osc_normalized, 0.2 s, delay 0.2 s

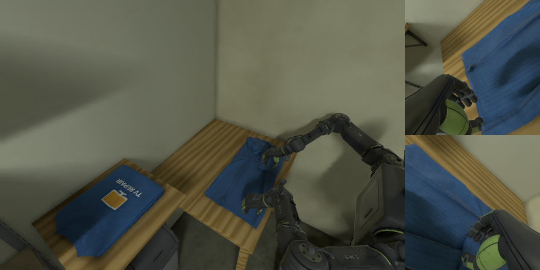R 520 -175 890, 1 0 -100, 100 1 1, 28, tips 15 25 124, 21 69 125, 4 69 125, -12 68 122, -28 71 109. L 485 149 884, -4 0 -100, -100 -1 4, 28, tips 15 -25 124, 21 -69 125, 4 -69 125, -13 -69 122, -28 -70 109. Base. Camera 371 714 1745, 46 -65 -60, -83 -56 -2

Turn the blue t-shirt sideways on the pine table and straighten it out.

[-0.007, 0.070, -0.111, -0.005, -0.030, 0.001, 0.35, 0.000, 0.000, 0.000, 0.000, 0.000, 0.000, 0.000, 0.000, 0.000, 0.000, 0.000, 0.000, 0.000, 0.000, 0.000, -0.043, 0.008, -0.100, -0.005, -0.042, 0.000, 0.35, 0.000, 0.000, 0.000, 0.000, 0.000, 0.000, 0.000, 0.000, 0.000, 0.000, 0.000, 0.000, 0.000, 0.000, 0.000, 0.000, 0.000, 0.000]
